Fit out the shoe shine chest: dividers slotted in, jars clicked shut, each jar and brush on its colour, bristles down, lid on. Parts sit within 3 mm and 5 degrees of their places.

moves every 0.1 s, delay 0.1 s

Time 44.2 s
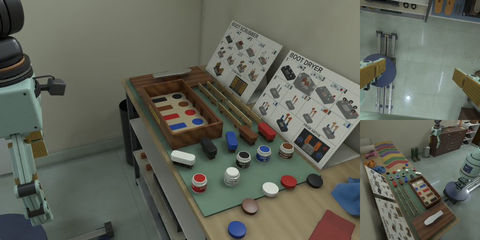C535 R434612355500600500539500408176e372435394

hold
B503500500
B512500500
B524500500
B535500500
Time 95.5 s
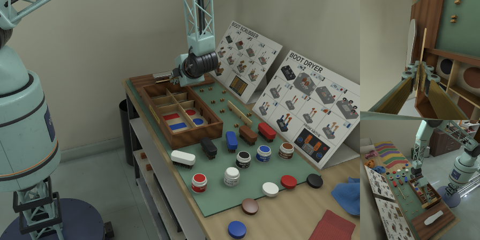C535 R495656564468557576523582448003e497493495

R500484497497500498500
R501481488492499495500
R502484478488497492500
R503488470485496491500
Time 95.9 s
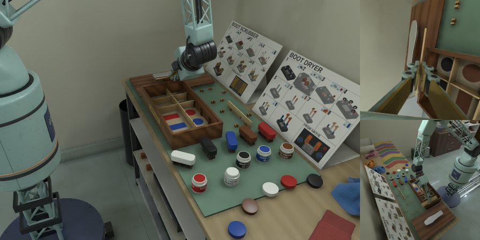C535 R496649559472566570529575440003e489479494

R504493466484496491500
R505498465483496492500
R505500465483496492500
R504500466483496491500
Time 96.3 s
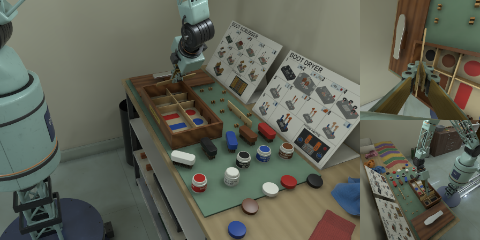C535 R498648544478582553540556428003e479466492

R504500465482496491500
R504501464482495491500
R504501465482495492500
R504501465482496492500
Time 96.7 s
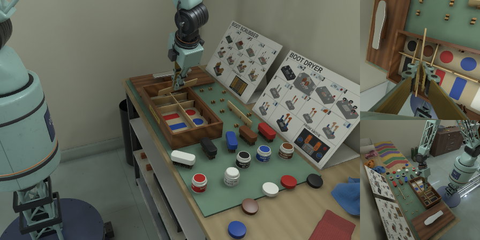C535 R499647528487594532551533421003e470457493

R504501466482496492500
R504501471484496494500
R503501476486497495500
R503502479488497495500
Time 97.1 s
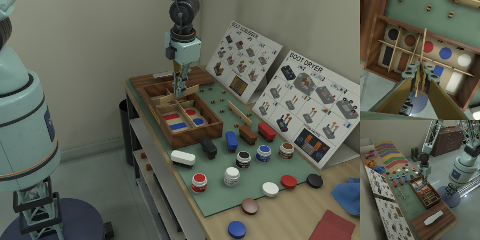C535 R501648515496599511557512419003e465453495

R502504483490497496500
R501506488491498497500
R501505494
hold
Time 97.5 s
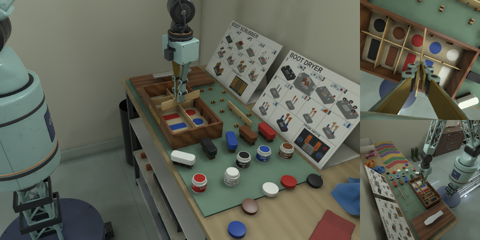C535 R502649510500600501560500420003e465453499

hold
R500500500
hold
R500503500
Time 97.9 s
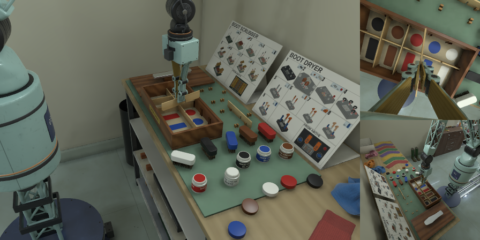C535 R502649510500600500560500420003e465453499

R501508501
R501512500
R500514500
R500513500500506500500
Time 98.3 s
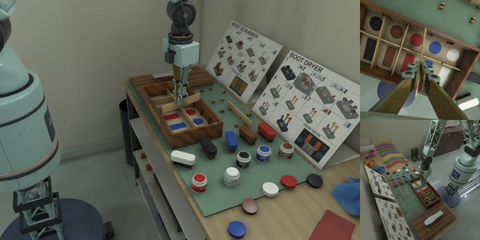C535 R502654510500600500560500420003e468457500

R500511501500513500500
R499510501500515500500
R499510501500514500500
R500512500500509499500
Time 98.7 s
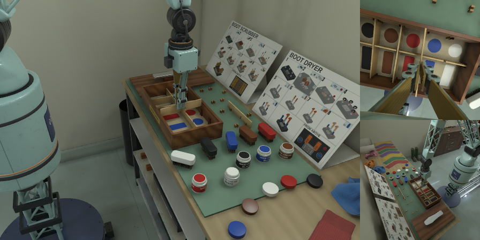C535 R502659510499600500542500409003e472460501

R500514500
R500516500500500500500
R500517500
R500516500
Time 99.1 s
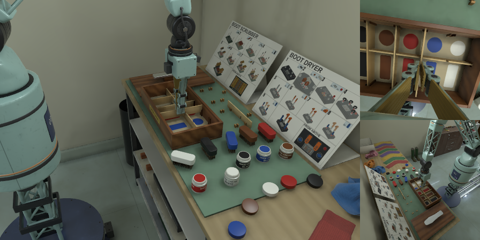C535 R502665510499600500539500408003e476466503

R500513500
R500506500
hold
hold
